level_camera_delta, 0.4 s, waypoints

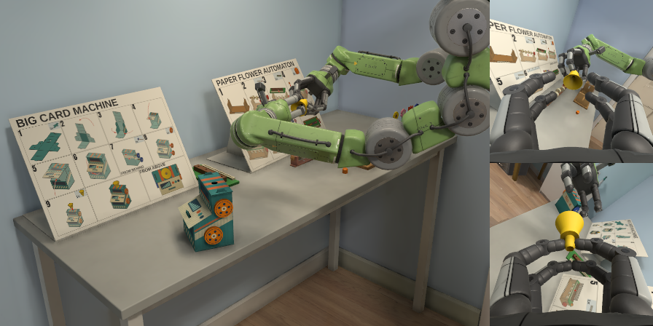R 150 401 1455, -60 40 -69, -70 -68 22, 9, tips 18 -14 130, 18 11 131, -18 7 130, -18 -6 130. L 103 368 1344, 40 3 92, 87 -33 -37, 48, tips 18 31 146, 18 -32 146, -18 -32 146, -18 32 147. Base. Camera 1426, -1 37 93, 100 3 0

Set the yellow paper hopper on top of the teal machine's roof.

R470482450479498499491t500503498i500495497m500497498r500503498 L500498492503503499501t500501500i500500500m500500500r500500501 B500500500
